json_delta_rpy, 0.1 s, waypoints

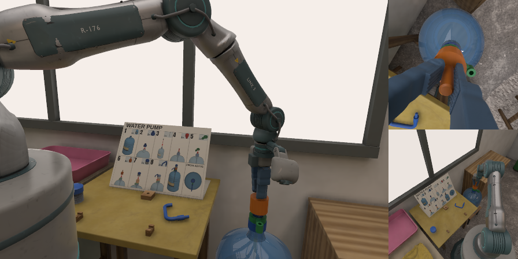R 556 -428 114, 1 -1 -100, -84 -54 -1, 15. Base. Camera -159 -501 465, 90 39 -21, 41 -91 3

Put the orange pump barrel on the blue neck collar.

{"arm": {"position": {"x": 0.0, "y": 0.0, "z": -6.0}, "rotation": {"roll": 0.6, "pitch": -0.1, "yaw": 0.0}, "grip": 0.14}}
